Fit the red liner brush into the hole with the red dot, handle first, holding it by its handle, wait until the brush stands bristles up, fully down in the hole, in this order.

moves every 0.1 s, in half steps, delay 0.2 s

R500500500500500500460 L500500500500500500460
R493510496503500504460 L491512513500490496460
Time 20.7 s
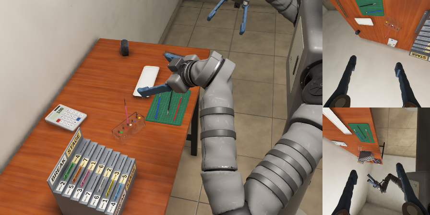C543 R551671543457549424590531470124e645690583 L485652445442549564442531424124e529662332

R482528491509498509460 L477528535498476490460
R471546487513496514500 L469544560497464485500
R464556483518496518460 L468554574495456484460
R460560481518496521460 L476560580495452484460
R459562479520496522460 L489564582495452484460
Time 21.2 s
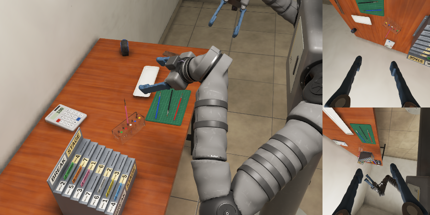C543 R548676542456550425589537472077e645690582 L482657451437554557454533418084e522664339

R458564481520496522460 L498568582497452485460e431496658
R458564481520496522472 L506570580498452483460e444492656
R458562481520496522500 L515572575498452483467e456484650
R457562478520496522500 L519572571496452482500e464472643
R457562478520496522500 L524574567496452482500e469444633
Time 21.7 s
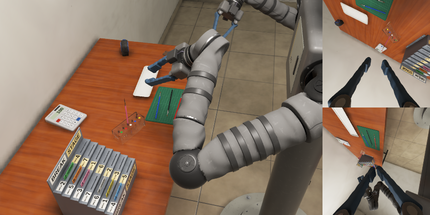C543 R540688538451553431583552482004e645694579 L480670467430563533487535407030e507664369

R457562478520496522500 L528574559496452482500e473414621
R456562480520496522500 L530574551498452483500e479392613
R455562479520498522500 L529574544498450483500e489402612
R455562479520498522500 L530574538498450483500
R455560479520496522500e491532470 L529574535497450480500
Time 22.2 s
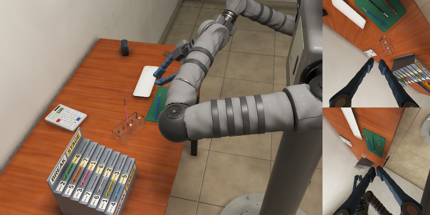C543 R531700534446555436575566492004e643698576 L485685480431572508522531408016e501652395

R456560477520496522500 L531574532497452480500
R456560477520496522500 L531574532497452480500
R455560474520496522500 L532574530497454480500
R454558476520496522500 L531572527499454481500
R454558476520496522500 L529572526499454481500e526522572
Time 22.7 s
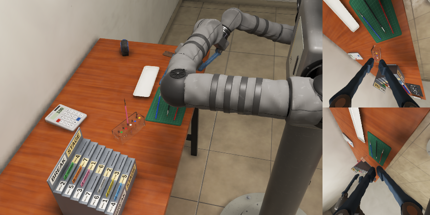C543 R522713529439554442564576504004e641704571 L491700487442580484555524420016e502642416

R455556474520496522500 L530574525499452481500e528530568
R455556474520496522500 L529574526499452481500e531538566
R456554472518496521500 L529576526499452481500
R459548474518496518500 L525576526499454481500
R462542478517498515500e484526465 L525578526499454481500
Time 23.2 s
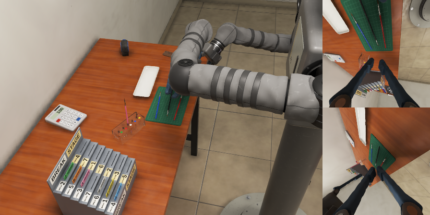C543 R513724524433552447552584517004e638710565 L497715492461586466581514443016e508645432

R469534482513498514500 L520574526498456483500
R473528483511498513500 L517570524498458486500
R481520488 L511554517499468488500
L506534510
R496504495
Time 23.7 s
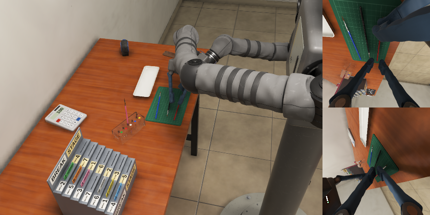C543 R506732520429550451543586526004e635715558 L501730497484588455595502470016e516654444

R499502497502500501500
hold
R500500500
R500502500 L500502500
R499508502 L499510502
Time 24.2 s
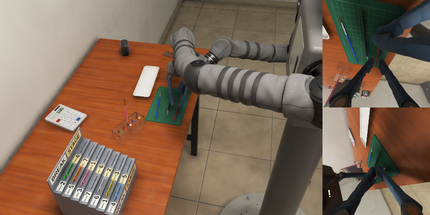C543 R505733519428550452541587528004e634716557 L501733498489588455597500476016e518657447

R501516503 L499520502
R501520503 L501526503
R501520503 L502528501
R500518500 L500524500
R500514500 L500520500500500500484
L500514500
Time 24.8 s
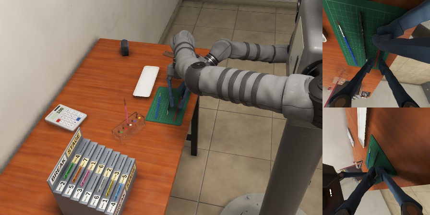C543 R505735520428550452541587528004e634716557 L501736498489588455597500475016e520659447

L500510500
L500508500
hold
hold
hold
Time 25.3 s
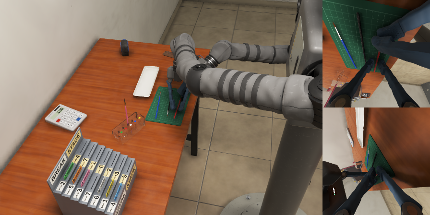C543 R505737520428550452541587528004e635716556 L502739498489588455597500475008e520661448

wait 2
R502496501 L500502500
R505488503 L500496500
R519480512500490500500 L500480500
R535474520500478500532e507466551 L498462499502500501500
R545470526500468500500 L496448495514494503500
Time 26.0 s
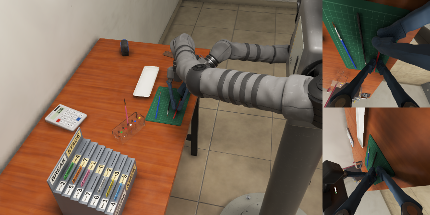C543 R506736520428550452541587528004e635716557 L501739498489588455597500475003e520661448

R551470529500462500500 L489444487527488505500
R551466529498462499500 L482446477539484507500
R550466530498460499500 L475452471544482507500
R549464528498462499500 L470458466545480508500e442496364
R545464526500464500500 L467464463545480508500
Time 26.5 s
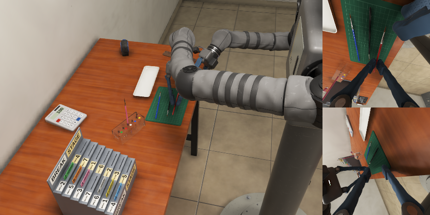C543 R515730525440550438535586536036e637707569 L500729496487594467598507481003e512655438

R533472519500474500500 L465468459545480508500
R520484510500484500500e494472529 L463470458545482508500
L460472456545482508500
R502500501 L459472458545482508500
L457474457545480510500
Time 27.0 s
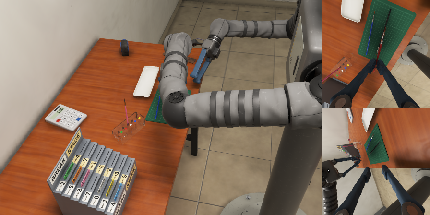C543 R522725529453550427527587542036e636698579 L493722489484599496599516498003e503656410

L457476457545480510500
L455478456545480510500
L455480456546482511500
L454480458546482511500
L451480459546482511500
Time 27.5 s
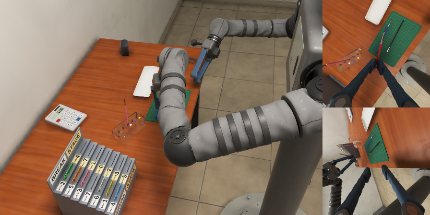C543 R522725529454550427527587542036e635697579 L484717480477594524597519517003e503662384

L451480459547482509500
L449480460547482509500
L449482460546482511500
L446482461546480511500
L445484462546480511500
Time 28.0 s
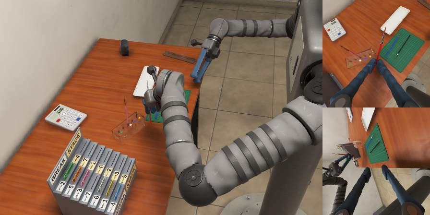C543 R522725529454550427527587542036e635697579 L475713472467581548592517535003e512671362

L442484465546480511500
L440486469546482511500
L437488474546482511500
L435492482546482511500
L435496491544482511500
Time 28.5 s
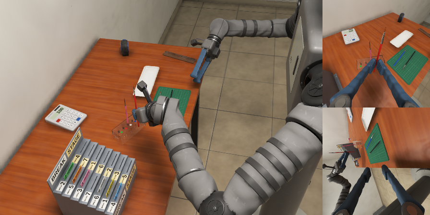C543 R522725529454550427527587542036e635697579 L463710466455561566586509551003e524678347

L438502506534486509500
L445506519
L462506521
L479504514
hold
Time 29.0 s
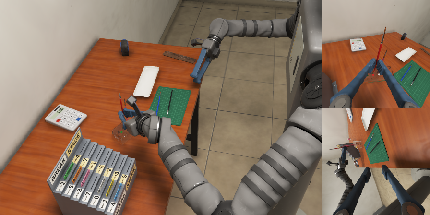C543 R522725529454550427527587542036e635697579 L451710466446541573581500559003e530685346

hold
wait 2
L500508500
L500514500501500498500
L500518500
L500518500
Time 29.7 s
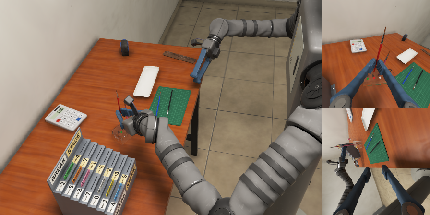C543 R522725529454550427527587542036e635697580 L449710467445541573580500560003e529686348

L500520500
L500524500
L500530500
L500534500
L500538500
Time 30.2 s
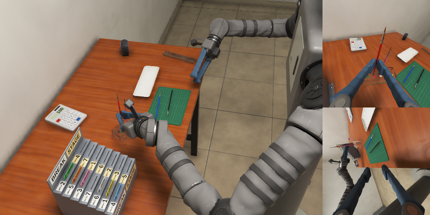C543 R522725529454550427527586542036e635697580 L449714467446541573580499560003e530688348

L501538498
L500534500
L500528500
L500522500
L500516500
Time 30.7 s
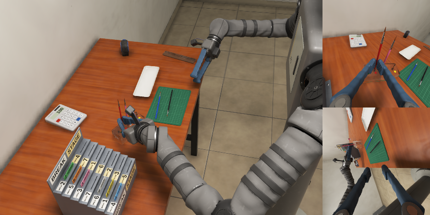C543 R522725529454550427527587542036e635697580 L449721467446541573580499560003e531690349

L500510500
hold
hold
hold
L499502497498500499510
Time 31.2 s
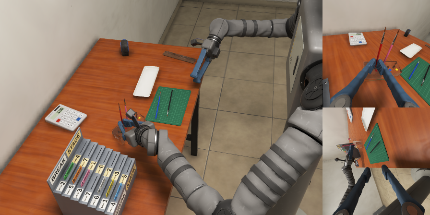C543 R522725529454550427527587542036e635697580 L449724467446541573580499560003e532692350

L499500497498500499506
L502494492
L511486483
L525476466
L539464446502500501540
L552446430502500501540
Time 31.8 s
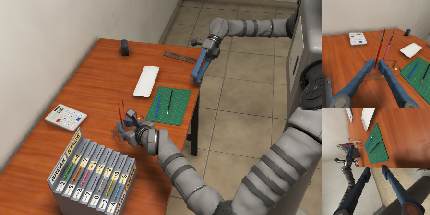C543 R522725529454550427527587542036e635697580 L450723465446542573580499560012e532691349

L558432422500500500540
L555426429500500500540
L547434441500500500539
L531452462
hold
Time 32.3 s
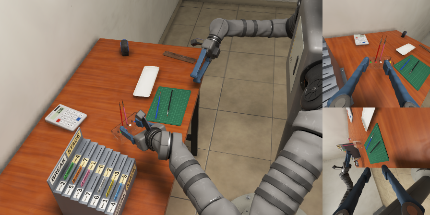C543 R522725529454550427527587542036e635697579 L460712452445541573580500560052e539684335

hold
hold
hold
hold
hold
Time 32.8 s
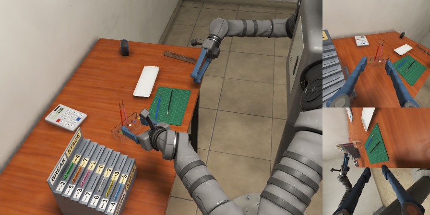C543 R522725529454550427527587542036e635697579 L463708448445541573580499560060e542679329

hold
hold
hold
hold
hold
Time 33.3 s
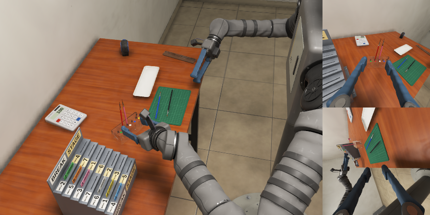C543 R522725529454550427527587542036e635697580 L463708448445541573580499560060e542679329

hold
hold
hold
hold
hold
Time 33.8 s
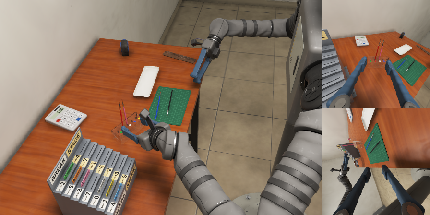C543 R522725529454550427527587542036e635697580 L463708448445541573580499560060e542679329

hold
hold
hold
hold
hold
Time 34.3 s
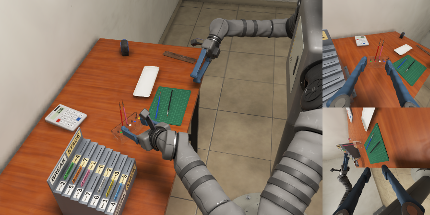C543 R522725529454550427527587542036e635697580 L463708448445541573580499560060e542679329

done
